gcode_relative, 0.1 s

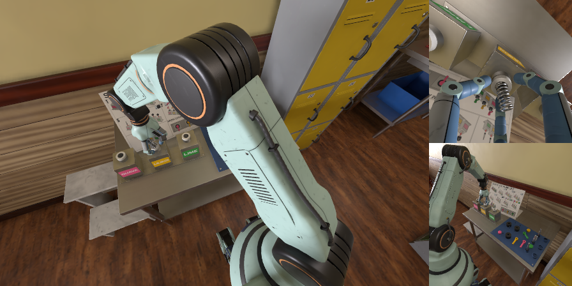R 468 283 137, 1 0 -100, -8 100 0, 41, tips 0 -26 146, 28 16 147, -24 13 146. Base. Head -21 57. Camera 38 184 703, 51 -20 -84, -36 -93 0

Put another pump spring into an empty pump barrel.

G91 G1 X-0.2 Y-1.2 Z7.1 A0.0 B0.0 C0.0 S35.9
